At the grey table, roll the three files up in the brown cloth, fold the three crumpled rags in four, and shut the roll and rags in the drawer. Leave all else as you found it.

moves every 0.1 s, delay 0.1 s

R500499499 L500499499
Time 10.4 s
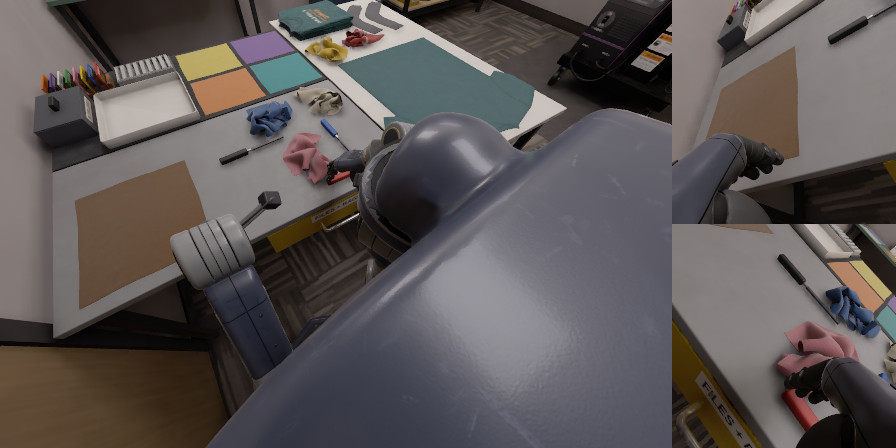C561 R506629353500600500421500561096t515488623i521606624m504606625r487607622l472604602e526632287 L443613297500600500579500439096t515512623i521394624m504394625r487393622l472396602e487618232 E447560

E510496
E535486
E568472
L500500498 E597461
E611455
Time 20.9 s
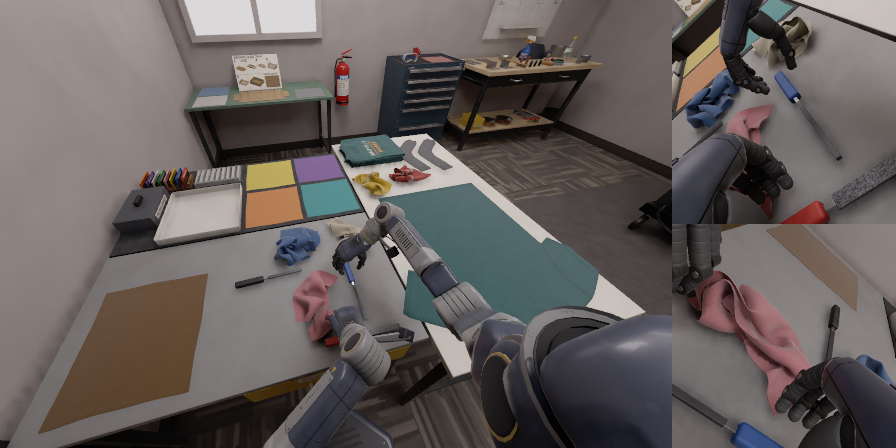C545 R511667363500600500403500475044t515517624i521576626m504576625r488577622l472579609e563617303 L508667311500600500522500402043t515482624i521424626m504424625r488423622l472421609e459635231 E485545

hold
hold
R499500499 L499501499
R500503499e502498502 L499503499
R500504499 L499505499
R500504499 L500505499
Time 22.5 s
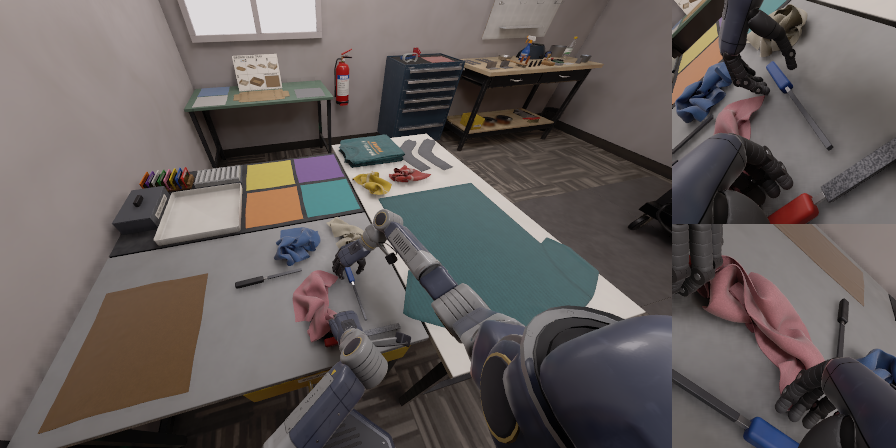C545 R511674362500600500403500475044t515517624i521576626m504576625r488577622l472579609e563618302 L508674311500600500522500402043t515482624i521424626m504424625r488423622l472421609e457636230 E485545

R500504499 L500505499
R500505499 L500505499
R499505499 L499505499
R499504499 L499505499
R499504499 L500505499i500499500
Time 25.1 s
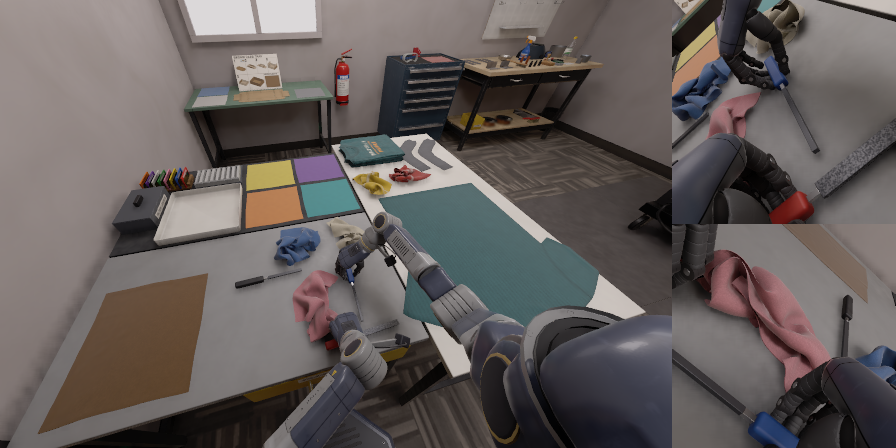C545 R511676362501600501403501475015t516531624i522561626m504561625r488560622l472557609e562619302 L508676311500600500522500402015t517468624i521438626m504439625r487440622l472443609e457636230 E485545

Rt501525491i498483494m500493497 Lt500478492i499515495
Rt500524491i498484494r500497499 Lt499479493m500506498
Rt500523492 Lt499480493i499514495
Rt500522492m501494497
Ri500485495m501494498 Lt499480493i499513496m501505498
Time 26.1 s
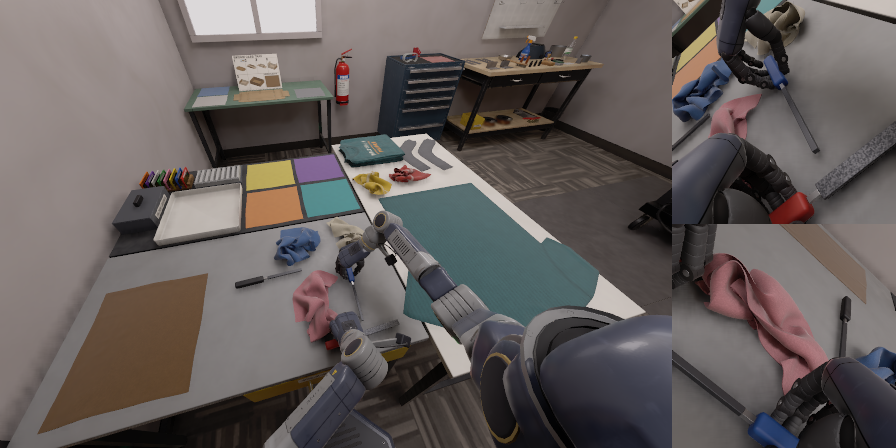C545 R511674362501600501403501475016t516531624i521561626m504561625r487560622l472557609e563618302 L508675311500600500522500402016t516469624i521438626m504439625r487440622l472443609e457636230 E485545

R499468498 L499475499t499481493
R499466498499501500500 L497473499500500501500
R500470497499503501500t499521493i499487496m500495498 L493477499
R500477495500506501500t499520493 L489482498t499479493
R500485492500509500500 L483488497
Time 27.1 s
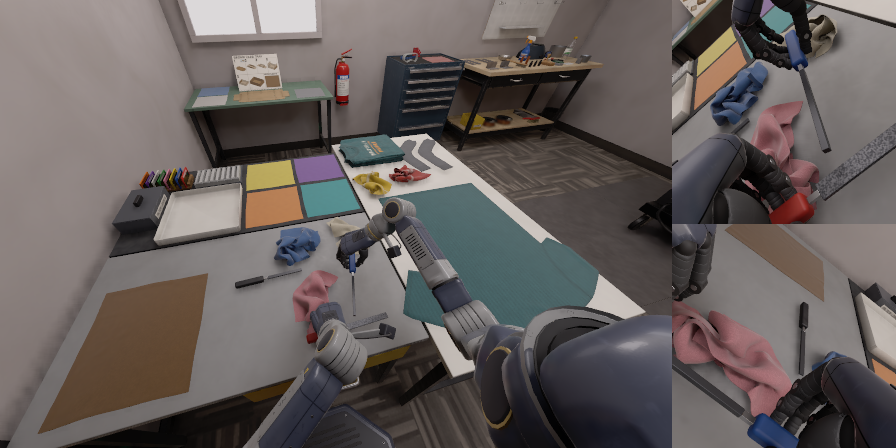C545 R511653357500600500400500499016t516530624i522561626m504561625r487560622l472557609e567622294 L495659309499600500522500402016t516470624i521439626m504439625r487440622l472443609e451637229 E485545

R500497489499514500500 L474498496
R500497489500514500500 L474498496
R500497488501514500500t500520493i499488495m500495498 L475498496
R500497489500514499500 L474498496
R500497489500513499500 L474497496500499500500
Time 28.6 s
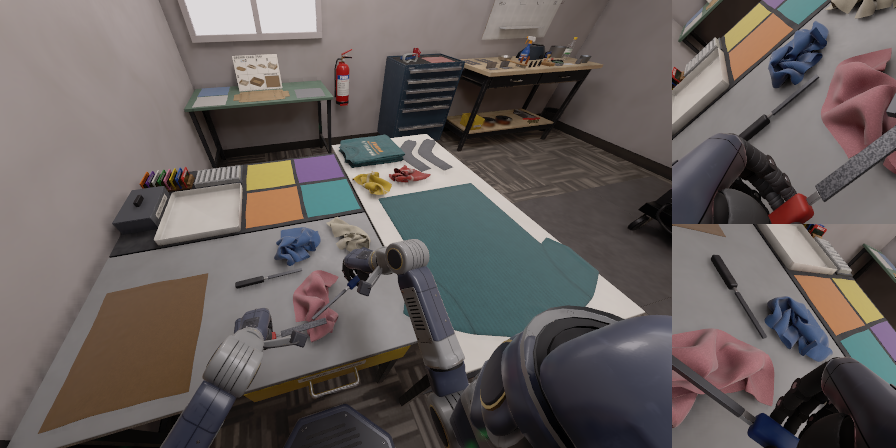C545 R512650341500600500431500572016t516530624i522561626m505561625r487560622l472557609e553636261 L453656305500600500524500403016t515470624i520439626m504439625r487440622l472443609e422633215 E485545

R500497489500514500500 L475498496
R500497489500513500500 L475497496e488493489
R501497490500513499500 L475497496e488492490
R501497490500514499500 L476498496500499500500e491493489
R501497489500514500500 L476498496
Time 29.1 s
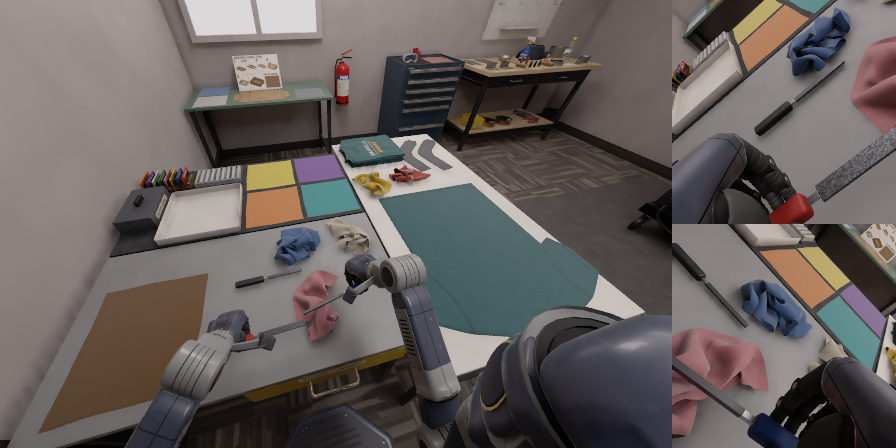C545 R512648335500600500452500588016t516530624i522561626m505561625r487560622l472557609e546637251 L439655303500600500524500403016t515470624i520439626m504439625r487440622l472443609e416629209 E485545

R501497490500512500500 L478498497
R501498492500510500500 L481498497
R501499494500507500500 L487498497
R500499496500505500500 L492498498
hold
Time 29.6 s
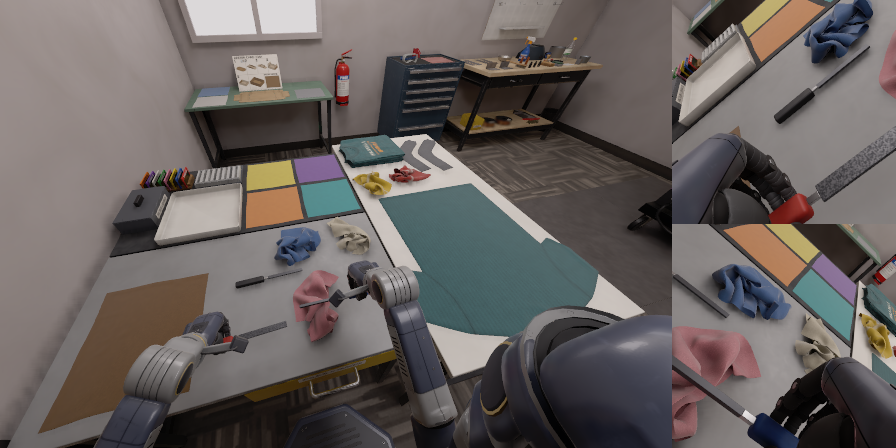C545 R513647331500600500472500596016t516530624i522561626m505561625r487560622l472557609e542636243 L428655302500600500525500403016t515470624i520439626m504439625r487440622l472443609e413626204 E485545

hold
R501499499
Lt500479493m500504498
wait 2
R502500499
L502500499
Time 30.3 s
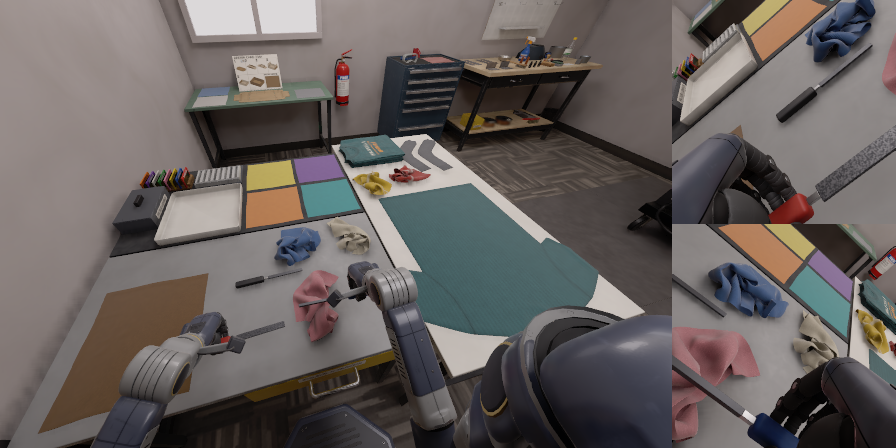C545 R512647331500600500474500597016t516530624i522561626m505561625r487560622l472557609e542636243 L427654302500600500525500403016t515470624i520439626m504439625r487440622l472443609e413626204 E485545

Lm500504499
Lt500478493
hold
hold
Lt500480493 B500503500
B501513500
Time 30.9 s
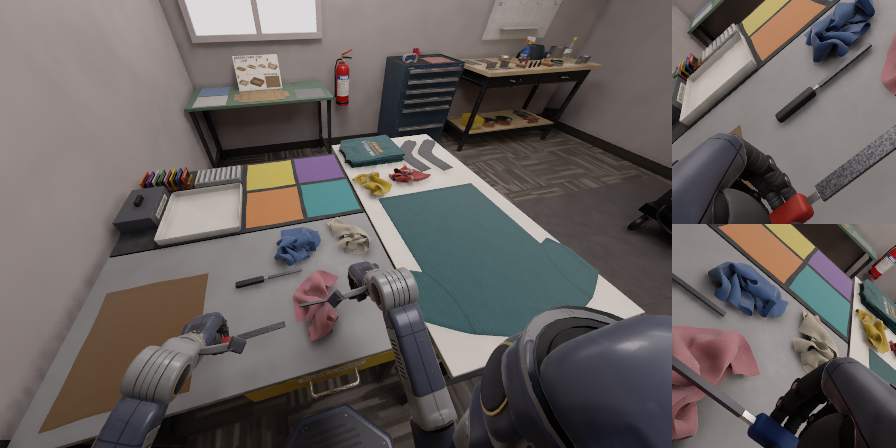C545 R513647331500600500474500597016t516530624i522561626m505561625r487560622l472557609e541636243 L427655302500600500525500403016t515470624i520439626m504439626r487440622l472443609e413626204 E485545

B503527500
L496500499t500481494i500513495m500503499 B504540500
B505549501
Rt501524492i498485494m500494498r501496498 B505554501
B505555500
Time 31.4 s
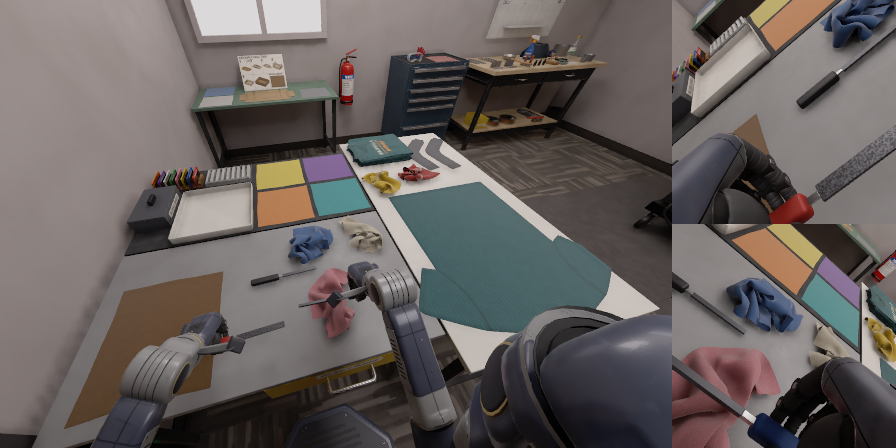C545 R512647330500600500474500597016t516530624i522561626m505561625r487560622l472557609e541636243 L426655302500600500525500403016t515470624i521439626m504439626r487440622l472443609e412626204 E485545

B505552500
Rt500523492r500498499 B505545500
B504535500
Rt500522492i500486495m500495498 B502523500
B501510500
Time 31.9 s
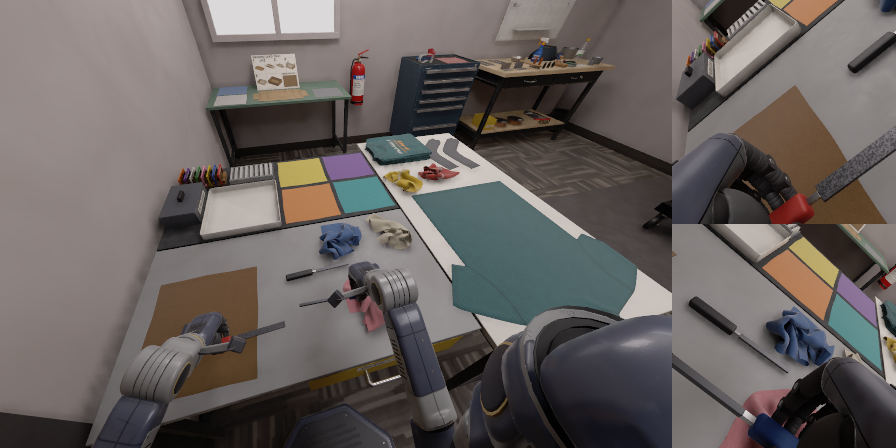C545 R514647331500600500474500597016t515530624i520561625m504561625r488560621l472557609e543636243 L428655302500600500525500403016t515470624i521439625m504439626r487440622l472443609e415626204 E485545

hold
B500500500
Rt500521493 B500501500
B500503500
B500505500
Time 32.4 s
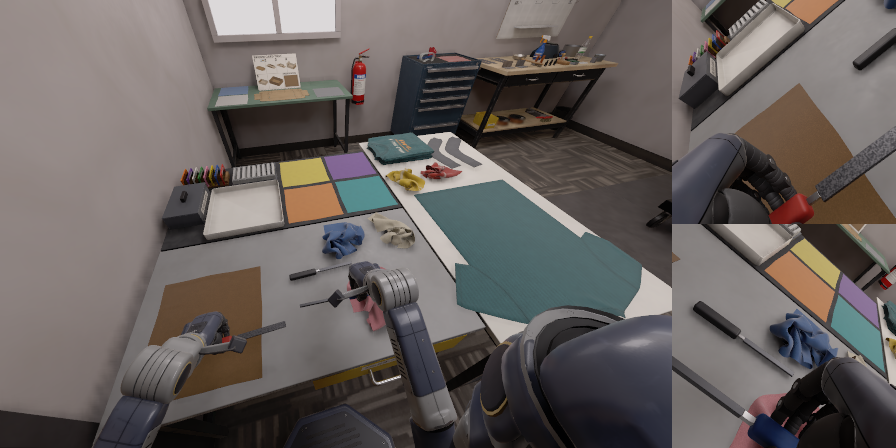C545 R512648331500600500474500597016t515530624i521561626m504561625r488560621l472557609e540636242 L427654302500600500525500403016t515470624i521439625m504439626r487440622l472443609e412626204 E485545

B501506500
B501506500
B501506500
B500507500
B500507500
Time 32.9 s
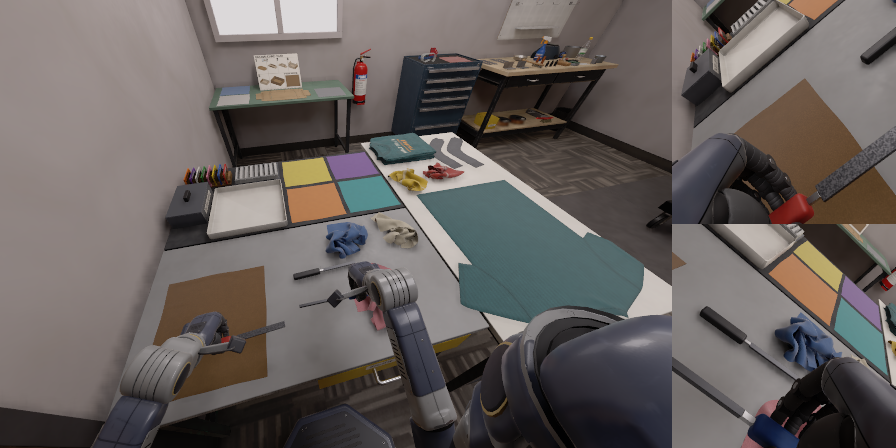C545 R513647331500600500474500597016t515530624i521561626m504561625r488560621l472557609e541636243 L427655302500600500525500403016t515470624i521439625m504439626r487440622l472443609e413626204 E485545

B501508500
B501509501
B501510500
B501510500
B501510500
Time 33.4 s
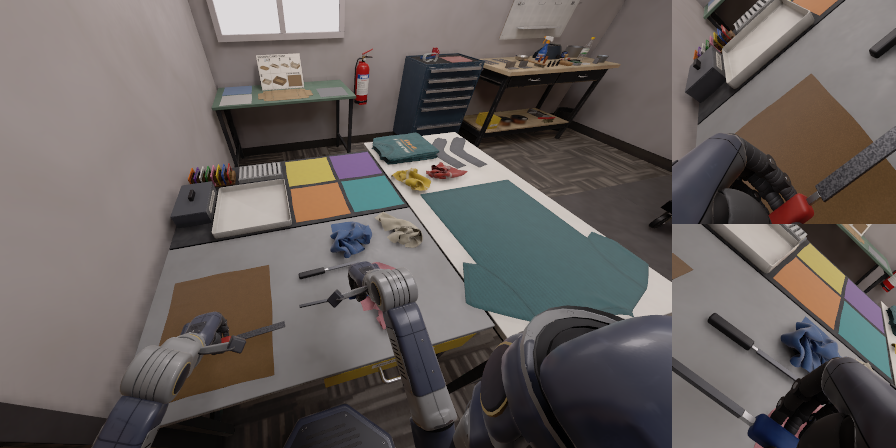C545 R513647331500600500474500597016t515530624i521561626m504561625r488560621l472557609e541636243 L427655302500600500525500403016t515470624i521439625m504439626r487440622l472443609e413626204 E485545

B501510500
B501510500
B501510500
B501511500
B501511500
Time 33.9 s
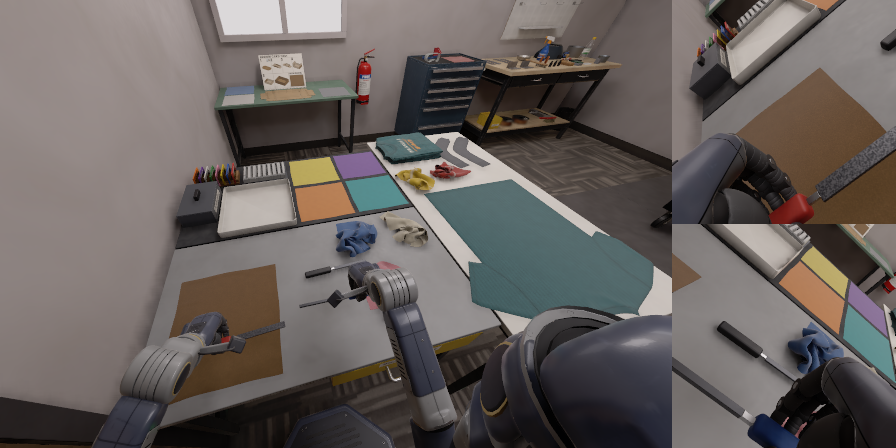C545 R513647331500600500474500597016t515530624i521561626m504561625r488560621l472557609e541636243 L427655302500600500525500403016t515470624i521439625m504439626r487440622l472443609e413626204 E485545

B501510500
Rt501522492r500498500 B501510500
B501510500
B501509500
B501508500
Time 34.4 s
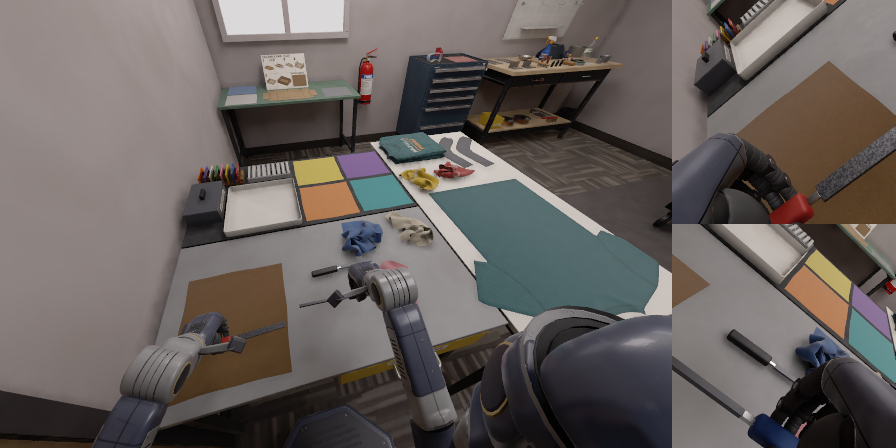C545 R513647331500600500474500597016t515530624i521561626m504561625r487560622l472557609e541636243 L427655302500600500525500403016t515470624i521439625m504439626r487440622l472443609e413626204 E485545

Rr501497499 B501508500
B501508500
B501507500
B500506500
B500505500
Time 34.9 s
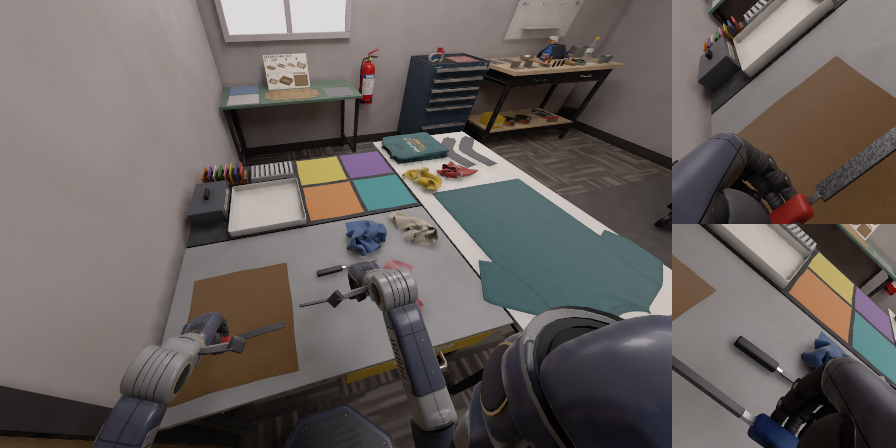C545 R513647331500600500474500597016t515530624i521561626m504561625r488560622l472557609e541636243 L427655302500600500525500403016t515470624i521439625m504439626r487440622l472443609e413626204 E485545

B500505500
B501504500
B501503500
hold
hold
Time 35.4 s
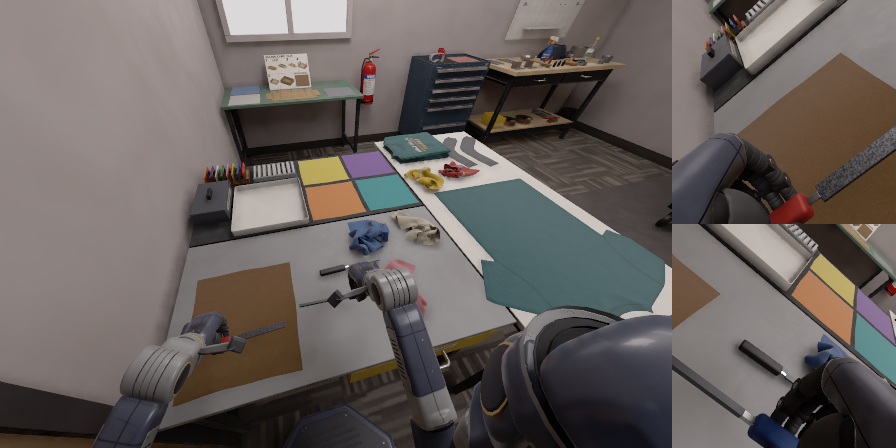C545 R513647331500600500474500597016t515530624i521561626m504561625r488560622l472557609e542636243 L427655302500600500525500403016t515470624i521439625m504439626r487440622l472443609e414626204 E485545

hold
hold
hold
hold
hold
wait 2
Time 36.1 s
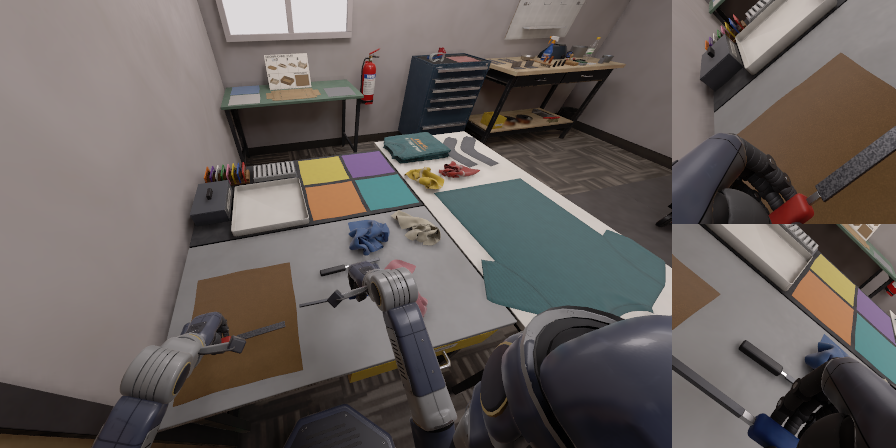C545 R513647331500600500474500597016t515530624i521561626m504561625r488560622l472557609e541636243 L427655302500600500525500403016t515470624i521439625m504439626r487440622l472443609e413626204 E485545

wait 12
Le506503500
Le519507499
Le527510499
Le528510500
Le526508501
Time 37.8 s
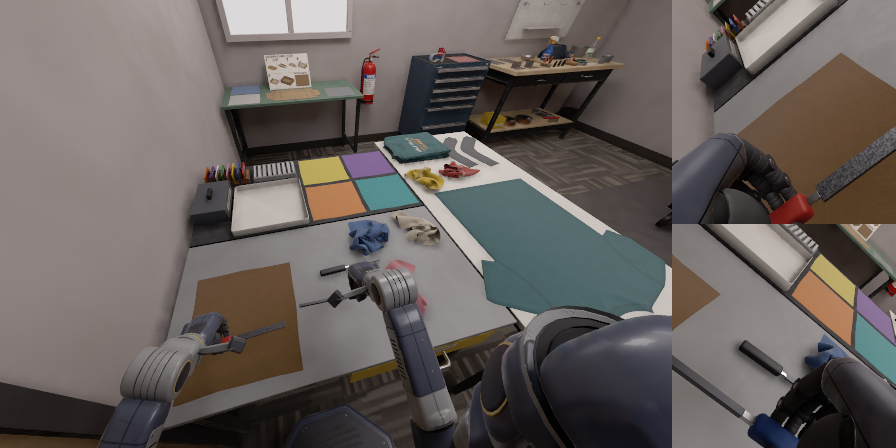C545 R513647331500600500474500597016t515530624i521561626m504561625r488560622l472557609e541636243 L427655302500600500525500403016t515470624i521439625m504439626r487440622l472443609e420628203 E485545

Le524506502
Le523506502
Le521505503
Le519504503
Rt502522492r500497499 Le517503503
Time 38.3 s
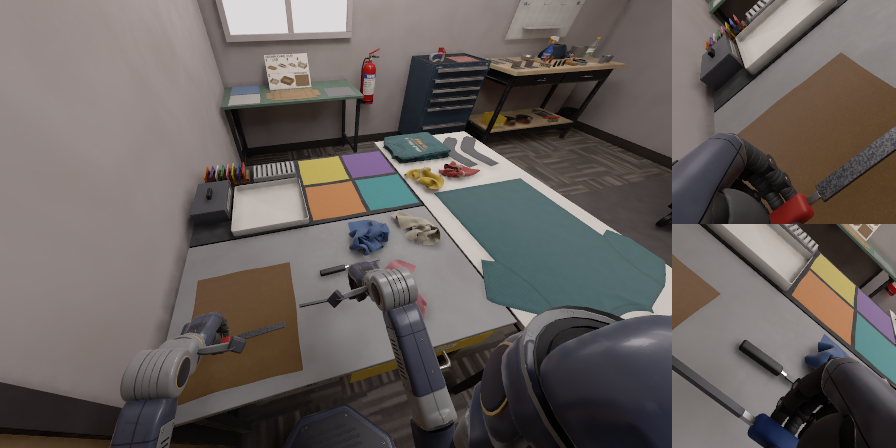C545 R513647331500600500474500597016t515530624i521561626m504561625r488560622l472557609e541636243 L427655302500600500525500403016t515470624i521439625m504439626r487440622l472443609e433632204 E485545

Le516502503
Le515502503
Le514502503
Le513502503
Le513501504
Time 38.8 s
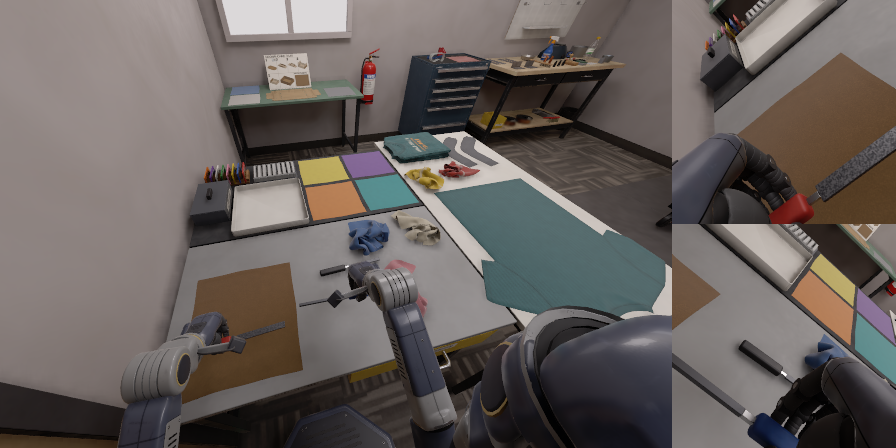C545 R513648331500600500474500597016t516530624i521561626m504561625r488560622l472557609e541636243 L427655302500600500525500403016t515470624i521439625m504439626r487440622l472443609e442633205 E485545

Le513501504
hold
Le505500502
hold
hold
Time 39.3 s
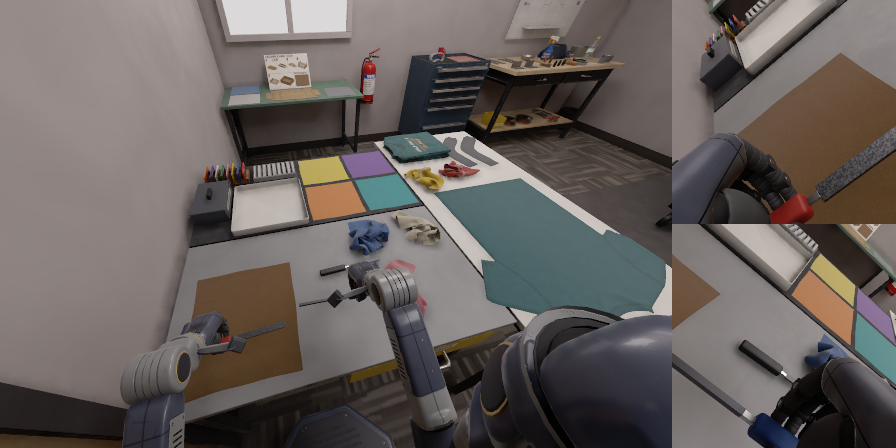C545 R513647331500600500474500597016t516530624i521561626m504561625r488560622l472557609e541636243 L427655302500600500525500403016t515470624i521439625m504439626r487440622l472443609e447633207 E485545

hold
E506502
E527512
E558527
E584540
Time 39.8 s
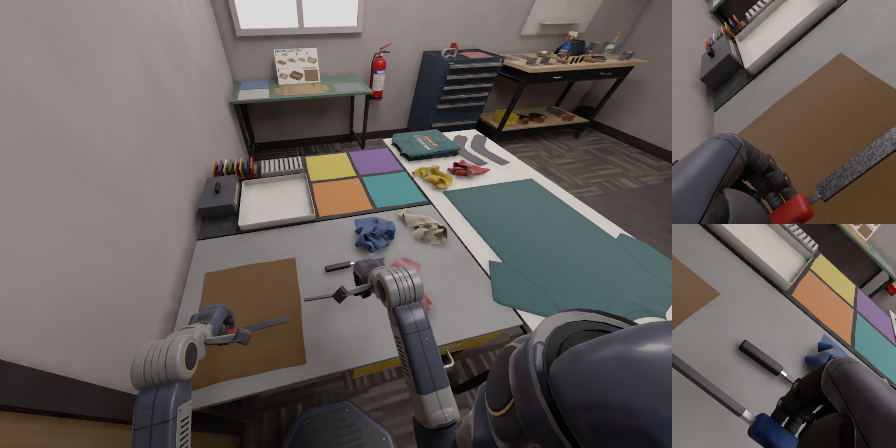C547 R519647330500600500480500598016t516530624i521561626m504561625r488560622l472557609e542635240 L432654306500600500519500402016t515470624i521439625m504439626r487440622l472443609e446633210 E489547

E592544
E577537
E547523
hold
hold
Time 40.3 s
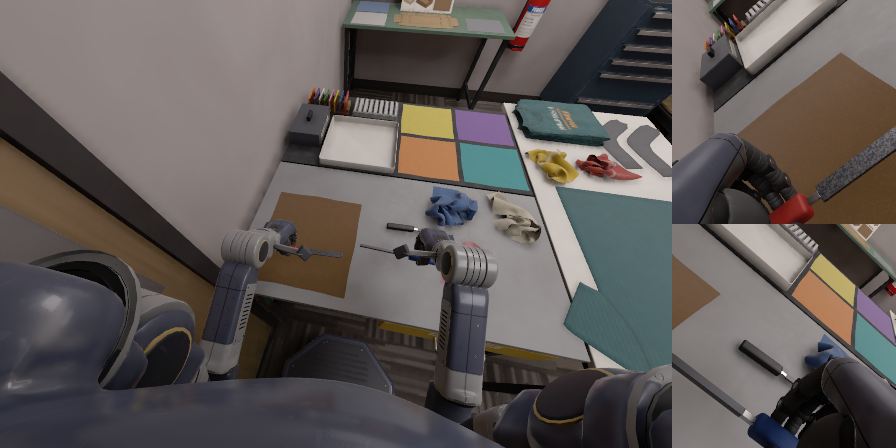C558 R555644316500600500519500598016t516530624i521561626m504561625r488560622l472557609e542632225 L465651328500600500480500402016t515470624i521439625m504439626r487440622l472443609e442630234 E511558

hold
hold
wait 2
L499503500
L497508502500501500500
L494516504
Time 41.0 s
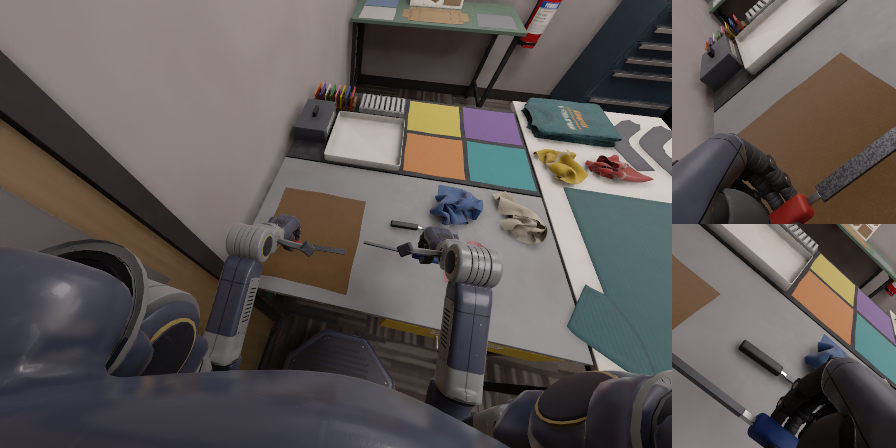C558 R556644316500600500521500598016t516530624i521561626m504561625r488560622l472557609e542632224 L467651329500600500478500402016t515470624i521439625m504439626r487440622l472443609e442629235 E512558

L493522505501502500500
L492526506501503500500
L492526506
L495523504500501500500
L497518502500501500500
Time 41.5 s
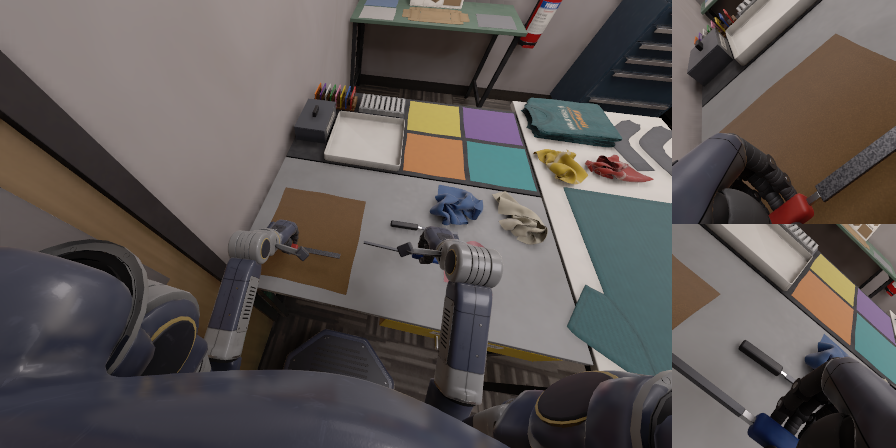C558 R556644316500600500521500598016t516530624i521561626m504561625r488560622l472557609e542632224 L463664332500600500475500403016t515470624i521439625m504439626r487440622l472443609e442629233 E512558

L498513501
L499510499
L500506499
L500503499
L500501499
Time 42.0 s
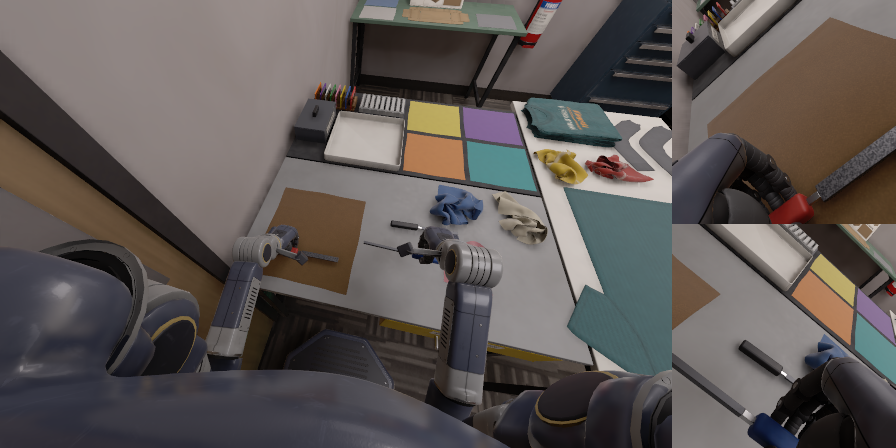C558 R556644315500600500521500598016t516530624i521561626m504561625r488560622l472557609e542632224 L462671333500600500474500403016t515470624i521439625m504439626r487440622l472443609e442629232 E512558

hold
hold
Rt500522492m500494497 Lt500485495i500510496m500502499
Lt500495499i500504499m500501500r500501500
Lt500501500i500499500m500499500r500499500l500499500
Lt500502500i500498500m500498500r500498500l500497500
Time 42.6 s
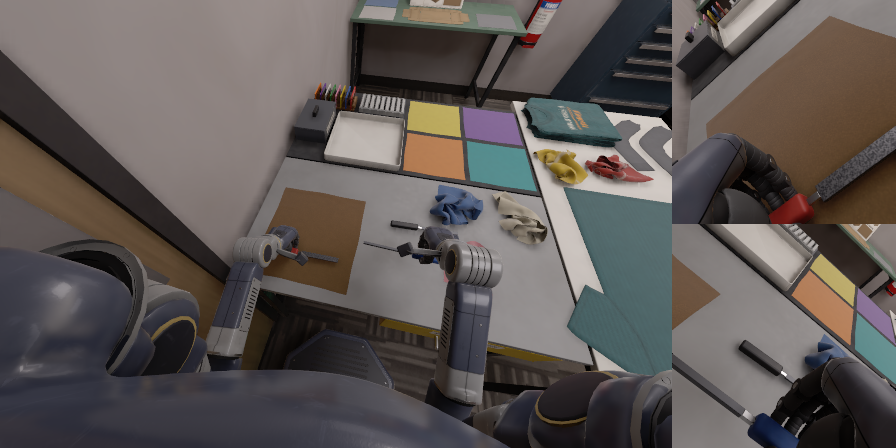C558 R556644315500600500521500598016t516530624i521561626m504561625r488560622l472557609e542632224 L462672333500600500474500403017t515471625i521439625m504439626r487440622l472443609e442629232 E512558

Lt500502500i500497500m500496500r500496500l500496500
Lt500503500i500496500m500495500r500495500l500495500
Lt500505500i500493500m500493500r500492500l499488500
Lt500503500l500489500
L500500499
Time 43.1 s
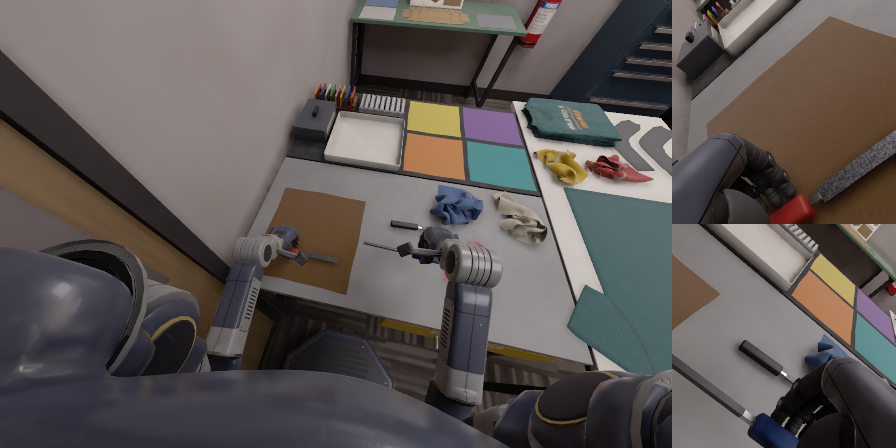C558 R556644316500600500521500598016t516530624i521561626m504561625r488560622l472557609e542632224 L462672333500600500474500403028t515475625i521433625m504433626r487433622l472435609e442629232 E512558

hold
Ll501499500
hold
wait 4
R498500499 L500495499t500506500i500494500m500494500r500494500l500494500
R496501500 L500490499
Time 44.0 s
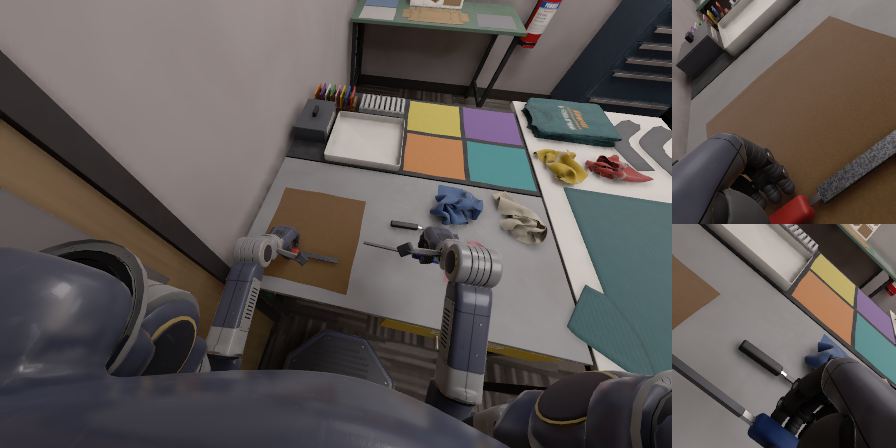C558 R556644316500600500521500598016t516530624i521561626m504561625r488560622l472557609e542632224 L462672333500600500474500403033t515477625i521430625m504429626r487429622l473427609e442629232 E512558

R492503501 L499482499
R488504502500499500500 L499475501500499499500
R483506503 L499471504
R478508505 L497470508500499500500
R472510506501499500500 L495471513500499500500
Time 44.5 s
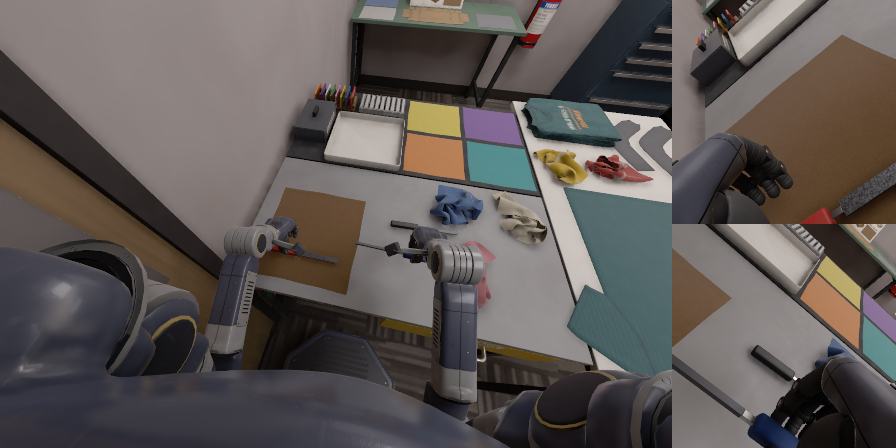C558 R549647317500600500520500598016t515530624i521561626m504561625r488560622l472557609e542632224 L462660335500600500475500403044t515483625i521424625m504424626r487424622l473422609e443630235 E512558

R469511507 L494473517500499500500
R467511508 L494475520500499500500
R466511508 L493476521
R466512507500499501500 L493476521500499500500
R466512507 L494476520
